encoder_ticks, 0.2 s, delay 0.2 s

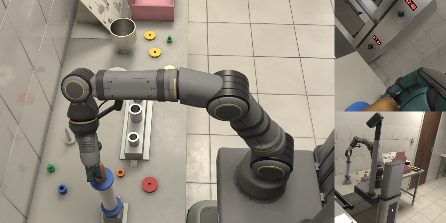R joints 9 25 8 71 33 90 -99, 487 77 348, 0 0 -100, -10 100 0, 22, tips 12 20 104, 19 55 105, 3 54 105. Torso joints 576. Base. Camera 301 469 1214, 3 -54 -84, -100 -4 0
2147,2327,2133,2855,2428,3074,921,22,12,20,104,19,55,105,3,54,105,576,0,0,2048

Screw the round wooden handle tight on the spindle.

2089,2063,2091,3191,2361,2628,1486,7,16,49,93,17,35,97,4,45,101,576,0,0,2048
